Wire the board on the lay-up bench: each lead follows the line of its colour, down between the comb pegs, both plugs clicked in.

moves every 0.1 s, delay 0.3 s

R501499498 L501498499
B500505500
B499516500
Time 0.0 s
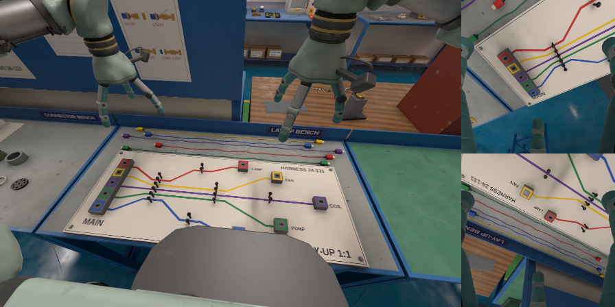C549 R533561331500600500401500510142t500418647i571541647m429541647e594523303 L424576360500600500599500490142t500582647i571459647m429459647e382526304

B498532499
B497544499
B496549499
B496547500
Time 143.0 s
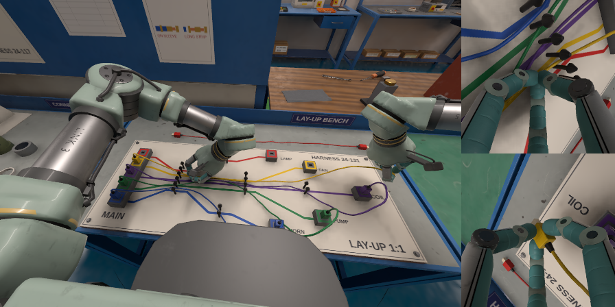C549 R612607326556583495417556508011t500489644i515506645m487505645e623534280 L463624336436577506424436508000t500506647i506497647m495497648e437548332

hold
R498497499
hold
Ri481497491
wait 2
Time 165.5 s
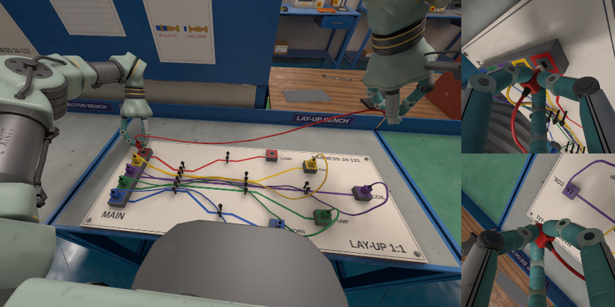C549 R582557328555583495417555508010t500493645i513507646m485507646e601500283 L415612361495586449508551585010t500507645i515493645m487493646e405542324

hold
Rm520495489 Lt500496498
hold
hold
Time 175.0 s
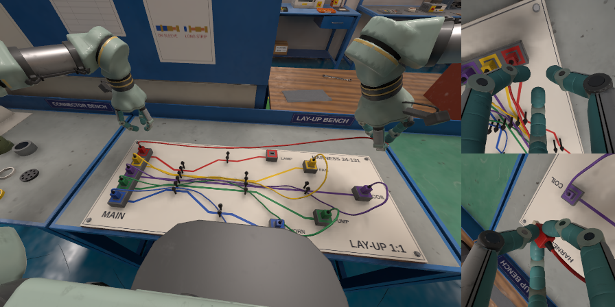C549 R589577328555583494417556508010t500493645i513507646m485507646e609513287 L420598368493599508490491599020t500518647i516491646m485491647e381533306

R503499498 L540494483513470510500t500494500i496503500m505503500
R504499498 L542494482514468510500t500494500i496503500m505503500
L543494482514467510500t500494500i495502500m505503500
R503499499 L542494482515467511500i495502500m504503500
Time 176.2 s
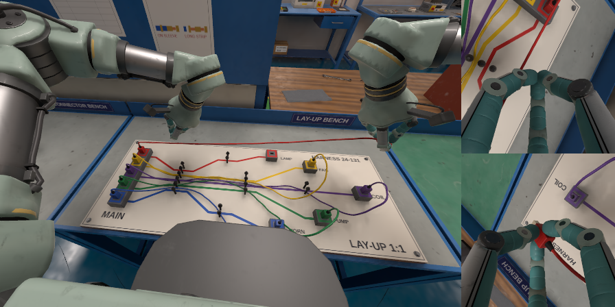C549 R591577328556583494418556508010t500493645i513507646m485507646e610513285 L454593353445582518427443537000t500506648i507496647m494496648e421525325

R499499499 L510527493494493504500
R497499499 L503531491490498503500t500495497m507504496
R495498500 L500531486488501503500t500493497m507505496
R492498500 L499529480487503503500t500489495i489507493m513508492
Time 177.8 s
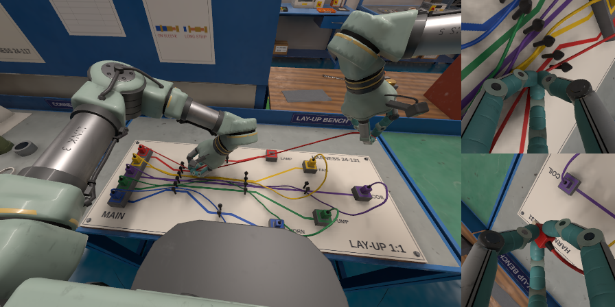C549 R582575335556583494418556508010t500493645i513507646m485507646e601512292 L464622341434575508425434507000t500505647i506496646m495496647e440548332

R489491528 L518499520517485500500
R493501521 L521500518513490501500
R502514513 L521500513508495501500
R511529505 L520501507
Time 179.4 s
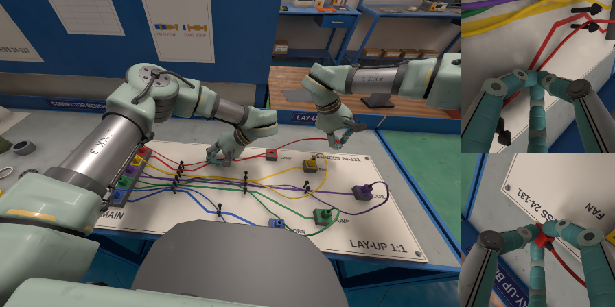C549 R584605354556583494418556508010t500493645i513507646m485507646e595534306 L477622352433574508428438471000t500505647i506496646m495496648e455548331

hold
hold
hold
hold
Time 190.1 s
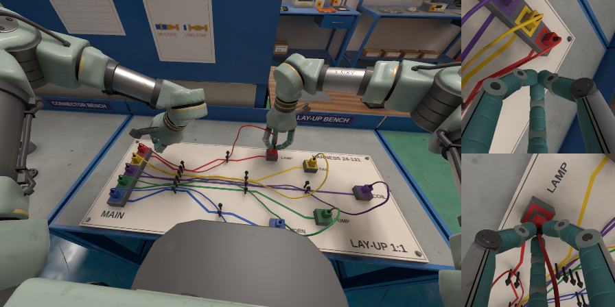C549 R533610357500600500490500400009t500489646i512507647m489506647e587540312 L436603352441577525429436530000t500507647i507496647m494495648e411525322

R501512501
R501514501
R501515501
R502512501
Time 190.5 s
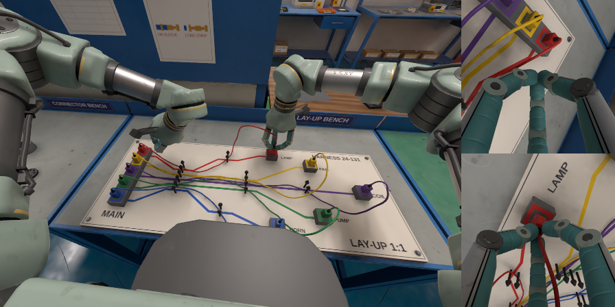C548 R533610357500600500490500400007t500492645i512507647m489506647e586541313 L436603352441577525429436530000t500507647i507496647m494495648e411525323

Li496502498
R502512501
hold
hold
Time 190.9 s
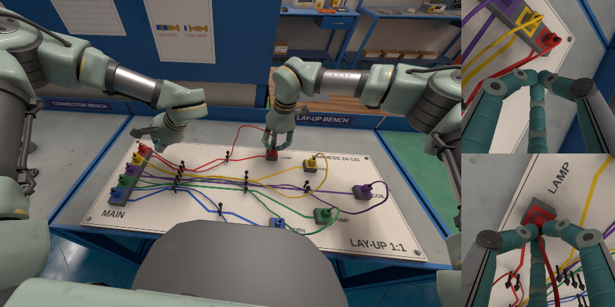C548 R533612358500600500490500400007t500492645i513507647m489506647e586542314 L436603352441577525429436530000t500507647i507496647m494495648e411525323

R502506499t500508495i484491491m516491490 L495485501498502496500t500499498i498500498m503501497
R502501499t500497499i495497496m504498496 L488468501495505491500t500509500i506496499m494496499
R501498499t500485501i507504499m491505499 L476448502491509483500t500519500i515491500m484490500
R501495501t500481501i512507500m487508500 L469437501489511478500t500521500i517489500m481489500
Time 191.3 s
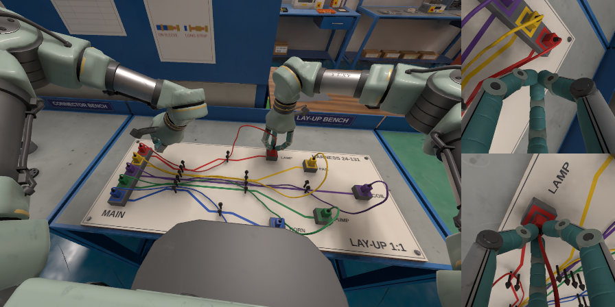C548 R533611358500600499490499400008t500492645i513507647m489506647e586542314 L436602352441577525429436531000t500507647i507496647m494495647e410525323

R501490506t500484502i513508502m486509501 L469439500490511478500t500514500i513492501
R501485511501501500500i508505501m492505501 L475449498492509482500m492496500
R504479519502504499500t500498500i503502500 L485469498495506489500t500501500m497499500
R508472524502507499500 L494484499i501500500
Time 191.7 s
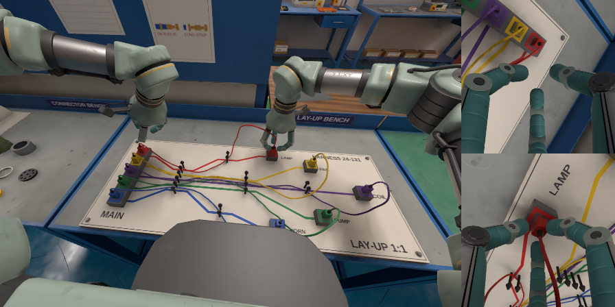C549 R533611357500600500490500400035t500474646i521512646m478512646e586541312 L428585352462590521422456544038t500528646i522486646m478486647e390518307

R515464522504513497500 Lm500501500
R523459514505519496500 L501498500
R534461496507525495500
R545468480508527495500 Lt500499500i499501500m501501500
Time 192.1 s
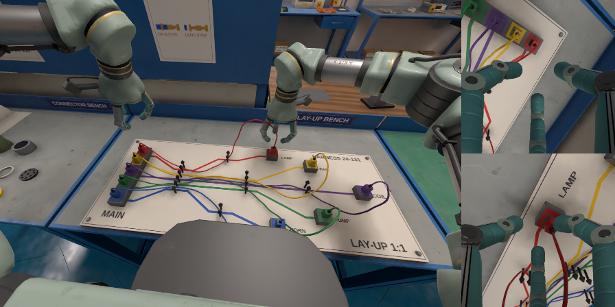C549 R535603365502600501484502401040t500472646i524514646m475514647e583536313 L425578352472594518420466550042t500529646i525485647m475485647e384517301

R552475468508528495500
R555479465508528494500
R554480464507529494500
R553480464507529494500
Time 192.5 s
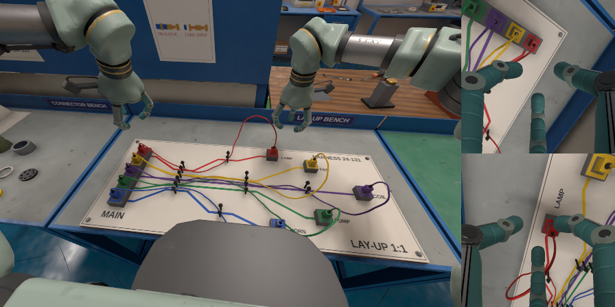C549 R548592361509599508457511411040t500472646i524514646m475514647e593528306 L425578352472594518420466550041t500528646i524486647m476486647e384517301

R553480464507529494500
R554480464507528494500
R554480465507528494500
R552480466507528494500
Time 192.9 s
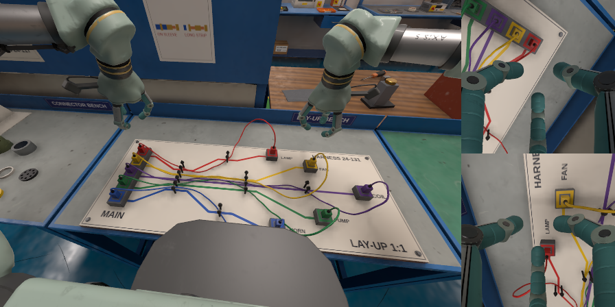C549 R566585350519597512431522431040t500472646i524514646m475514647e606524295 L424578352471594518420466550040t500528646i524486647m476486647e384517301

R545483470506524495500
R535486476505519496500
R521492485503511497500
L500499499
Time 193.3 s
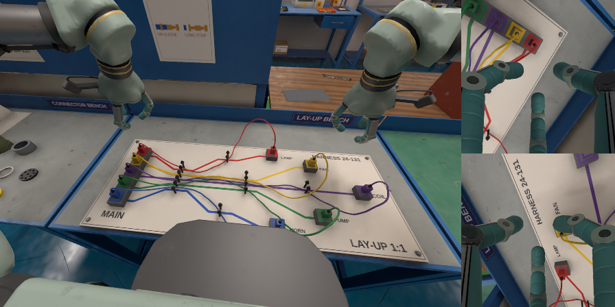C549 R583579340529595513415532457040t500472646i524514646m475514647e616520283 L424577352471594518420466550040t500528646i524486647m476486647e383517301

R503498497500502499500
hold
hold
hold
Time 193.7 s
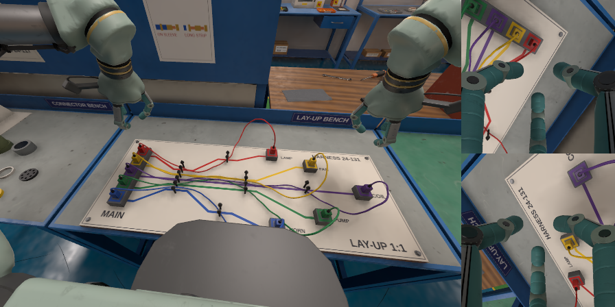C549 R589577336532594513412535467040t500472646i524514646m475514647e619520278 L424578353471594518420466550040t500528646i524486647m476486647e384517301

hold
hold
hold
hold
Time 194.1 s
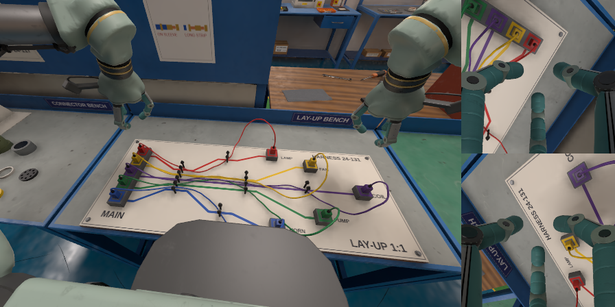C549 R589577336532594512412535467040t500472646i524514646m475514647e619520278 L425578352471594518420466550040t500528646i524486647m476486647e384517301

hold
hold
hold
hold
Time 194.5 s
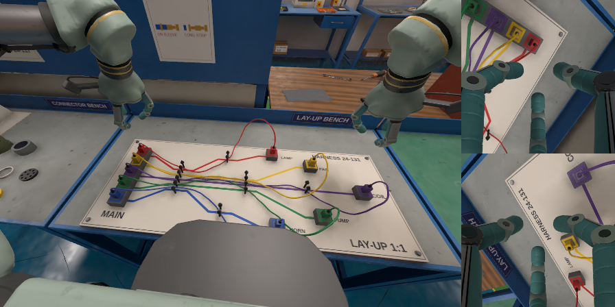C549 R589577336532594512412535467040t500472646i524514646m475514647e619520278 L425578352471594518420466550040t500528646i524486647m476486647e384517301

done
